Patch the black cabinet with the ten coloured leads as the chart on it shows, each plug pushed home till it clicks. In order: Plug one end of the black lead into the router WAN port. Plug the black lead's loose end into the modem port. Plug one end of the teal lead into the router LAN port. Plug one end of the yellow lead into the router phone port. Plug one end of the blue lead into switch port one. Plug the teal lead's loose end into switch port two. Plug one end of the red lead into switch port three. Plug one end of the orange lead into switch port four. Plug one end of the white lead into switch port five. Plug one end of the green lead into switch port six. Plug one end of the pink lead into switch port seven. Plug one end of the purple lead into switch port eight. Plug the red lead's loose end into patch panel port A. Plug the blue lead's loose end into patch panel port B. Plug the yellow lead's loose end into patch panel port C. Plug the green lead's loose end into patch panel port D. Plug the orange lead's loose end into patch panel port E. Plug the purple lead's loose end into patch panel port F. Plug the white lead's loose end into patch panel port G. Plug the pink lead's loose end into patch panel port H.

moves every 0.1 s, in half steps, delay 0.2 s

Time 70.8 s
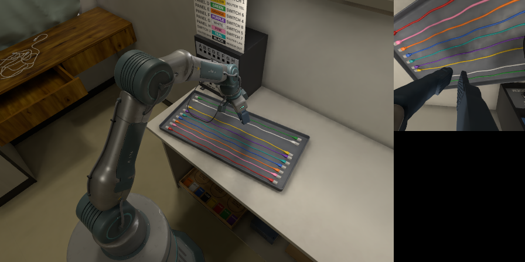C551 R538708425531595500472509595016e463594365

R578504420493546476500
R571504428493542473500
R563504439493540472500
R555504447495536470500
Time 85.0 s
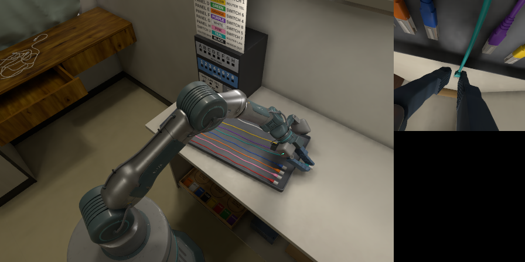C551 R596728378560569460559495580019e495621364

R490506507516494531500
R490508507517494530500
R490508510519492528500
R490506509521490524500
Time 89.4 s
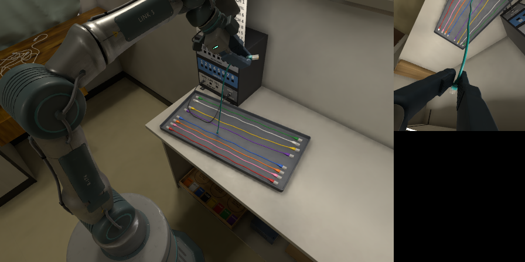C551 R529613401561579505518480596010e430572325

R395462506501478498500
R394464504501476498500
R393468504502474498500
R392470506500474498500
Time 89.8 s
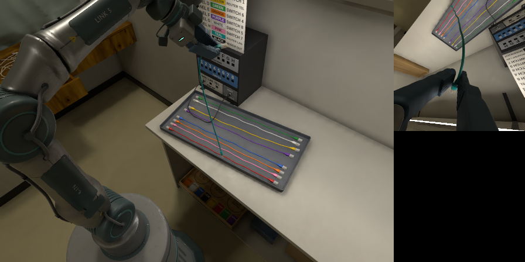C551 R507604403563576515502479598010e420571313

R392474509500472498500
R391478512500470496500
R390480516500468496500
R389484520500466498500
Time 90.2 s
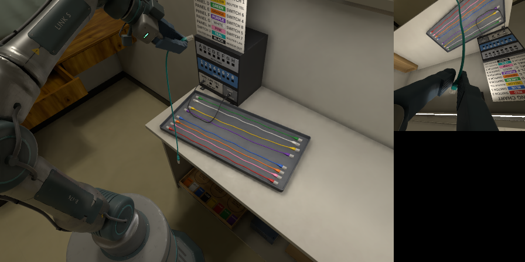C551 R484598405561574527482480596010e417573300

R391490530498466498500
R391496536494466497500
R394506542493466496500
R394512545491468495500
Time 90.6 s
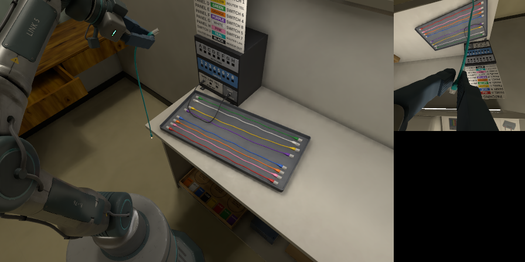C551 R461595410556573540460481590010e421574292

R397520546490470494500
R398526547487472494500
R402532548486474492500
R409532545487476491500
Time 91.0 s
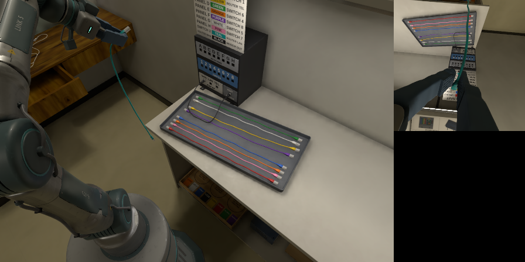C551 R439599419550573547440490579010e426573297

R442522528492484494500
R478508510
hold
hold
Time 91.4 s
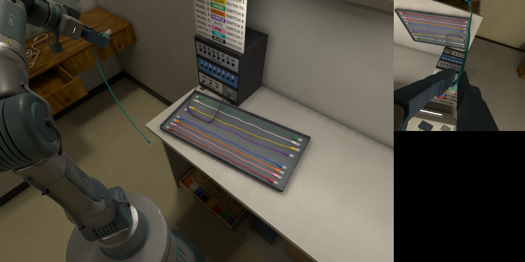C551 R423604427547574547429500571010e425572307

hold
hold
hold
R503498497
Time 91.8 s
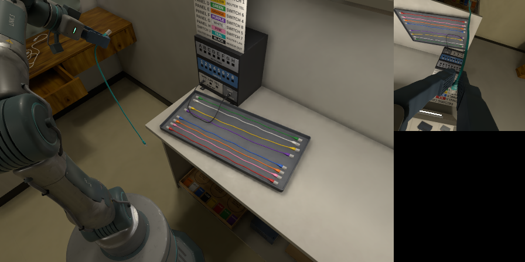C551 R423604427547574548429499571010e425572307

hold
hold
hold
hold
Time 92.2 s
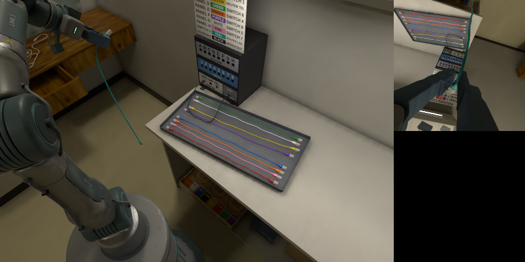C551 R424604427547574548429499571010e425572307

hold
hold
hold
R500542497490494499500
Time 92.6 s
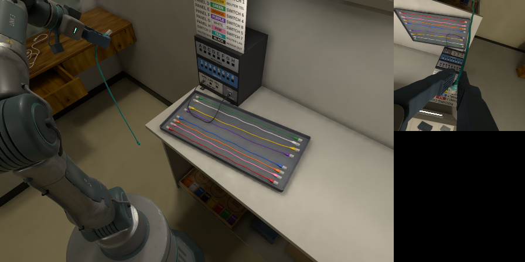C551 R424604427547574548429499571010e425572307

R503586500480488500500
R506608506479488501500
R509606508479488503500
R516602513481490505500
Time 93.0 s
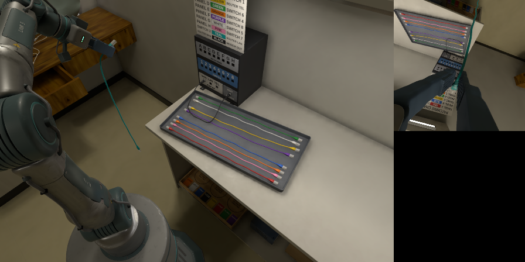C551 R424616427545578543426506567010e425572308

R525596521483492507500
R540582536486498507500
R552568549490504507500
R559558556494506506500
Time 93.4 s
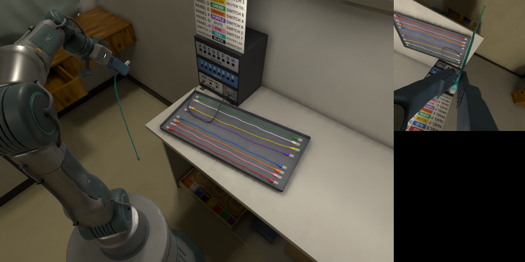C551 R429638432539585535421511560010e422571314

R561554560497506507500
R562554559497506507500
R561556560499506506500
R562556559499504506500
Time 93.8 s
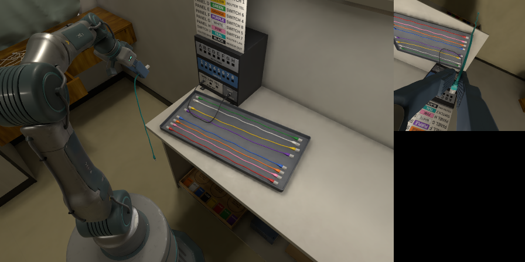C551 R441652444535589529423510563010e421572330

R561554559501504504500
R560554560501504504500
R559556560503504503500
R560560559503502503500
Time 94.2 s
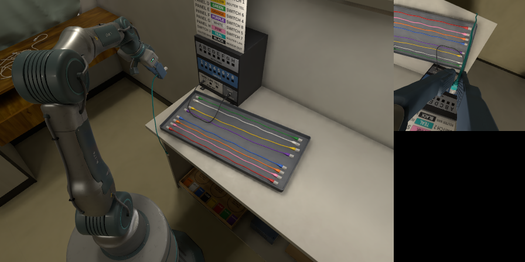C551 R455665457532591526425508566010e424576347

R558562556503502503500
R555564555503502503500
R552568553501502502500
R549574550501502501500
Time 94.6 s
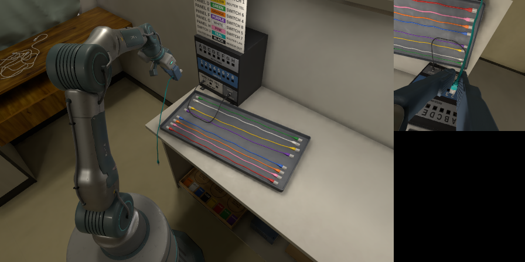C551 R468679470530592526427505568010e430583363

R547576547501502501500
R546578545501502501500
R543580544500502500500
R542584543
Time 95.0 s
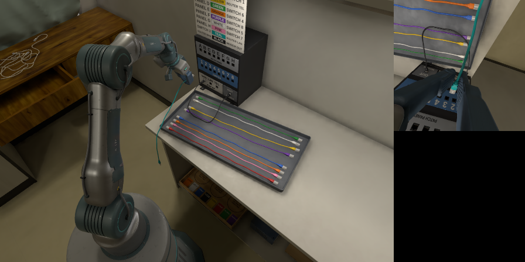C551 R478696481529593525428504569010e437594378

R540582540500500500500
R533570532
R525556526
R519546520
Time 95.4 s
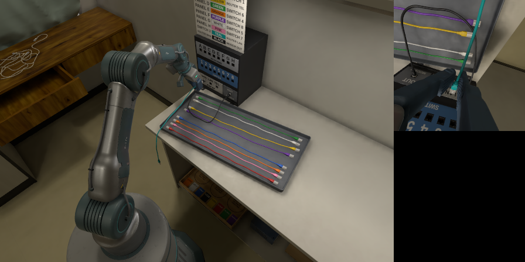C551 R487714490528593523428505569010e444608391

R516542515
R510526507
R504506502
hold
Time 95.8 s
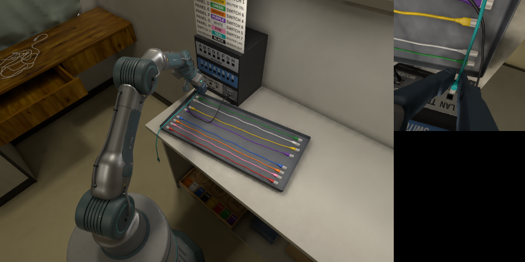C551 R491725494528593524428504569010e447618397

hold
hold
hold
hold
hold
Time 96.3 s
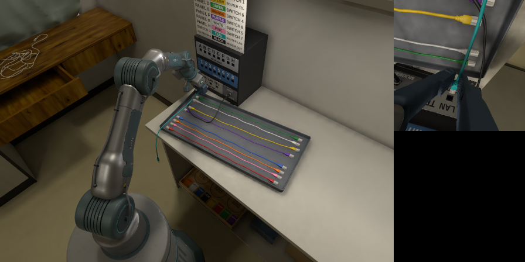C551 R492725494529593524428504569010e447619398

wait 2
R508496506503498506500
R516496515505496509500
R519496518
R514496515
R510496507
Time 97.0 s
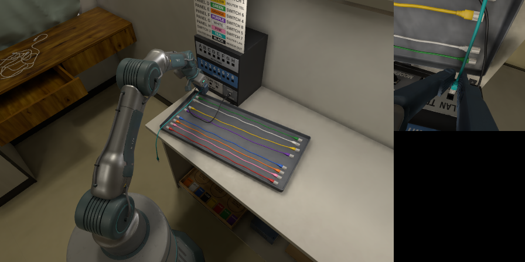C551 R493725496525593526427501568010e449620398

R508496506
R507496504
R507498504
R506498503
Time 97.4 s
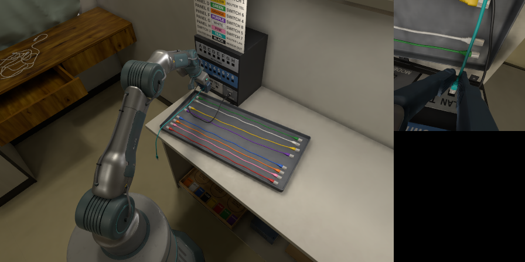C551 R496725499525593526427500568010e451623400

R506498503
hold
R503496500
hold
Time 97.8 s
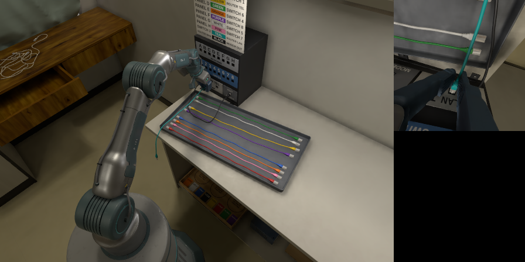C551 R497725500525593526427500568010e451624400

hold
R503496500
R506496503
R510496507
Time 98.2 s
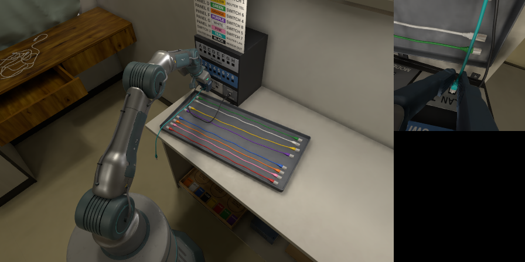C551 R497725500525593526427500568010e452625400

R512496510
R515496513
hold
hold
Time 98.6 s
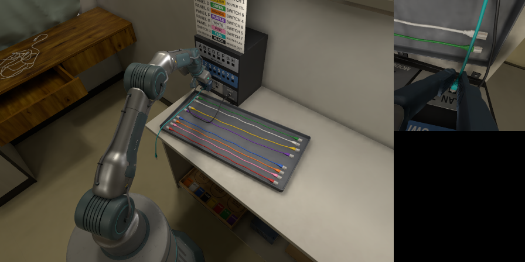C551 R498725501525593526427500568010e452626401

R508494506
hold
hold
R511494509
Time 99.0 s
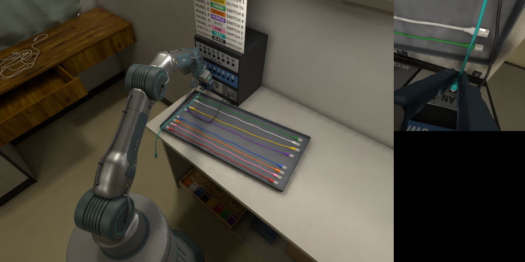C551 R499725502524594526427500568010e453628402

R512494510
R514494512
R512494510
R506494503
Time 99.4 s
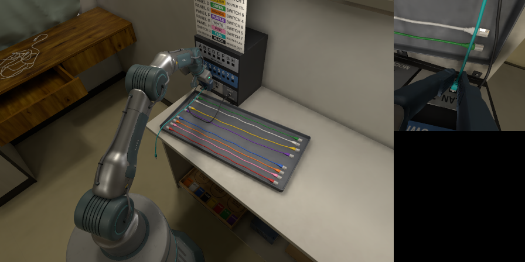C551 R499725502524594525427500568010e453628402

R500494497
R499494496
hold
hold
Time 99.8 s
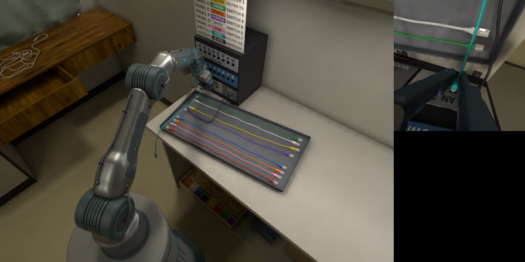C551 R499725502524593526427500568010e453627401

R499494496500500500510
R499494496500500500506
hold
hold
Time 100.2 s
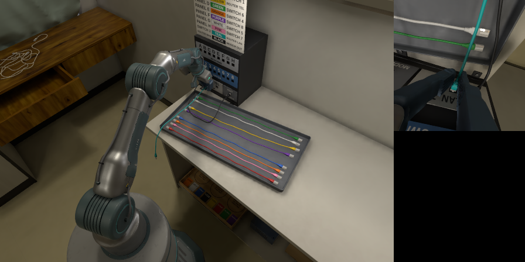C551 R499725501524594526427500568016e453627401

R499494496
R496486496
R493472493
R488452487
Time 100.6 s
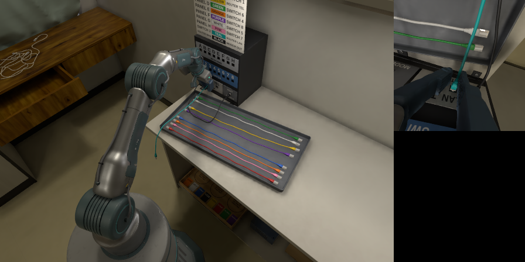C551 R498724501524593526427500568016e452626401

R485436475
R488438443496504501500
R496452408490508504500
R511466386486512505500
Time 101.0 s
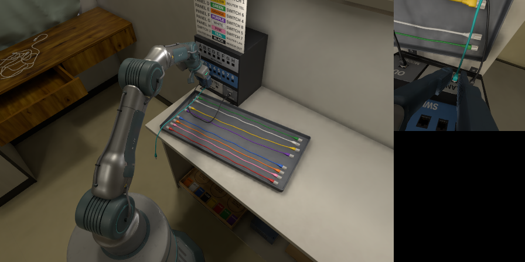C551 R496714498524593526427500568016e450619398

R525476382484516504500
R542486387486520500500
R561492395487524499500
R578496406490530496500
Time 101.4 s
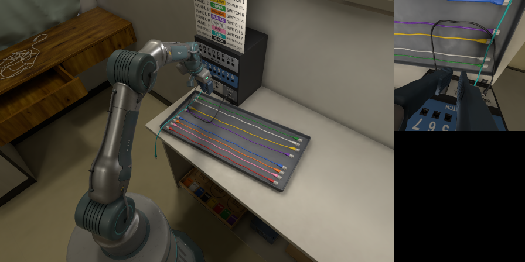C551 R499708475524596515434505575016e450605386

R590498416492532494500
R597500422494534491500
R600500427495534490500
R601500429496534486500
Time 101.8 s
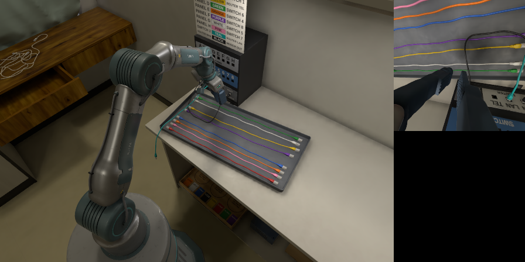C551 R516707456529596504451511586016e455601379

R602498430496534485500
R603498431497536481500
R605500434499536480500
R603502432500536479500
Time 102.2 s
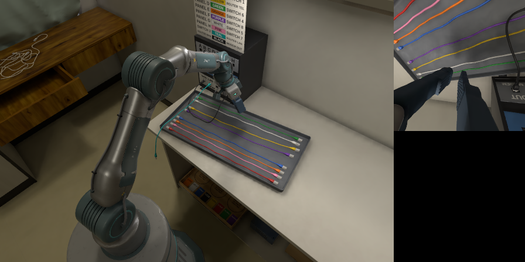C551 R537708441537593493475517595016e463602376

R603500433501538476500
R602502431502538472500
R602500433503538468500
R595502436505536466500
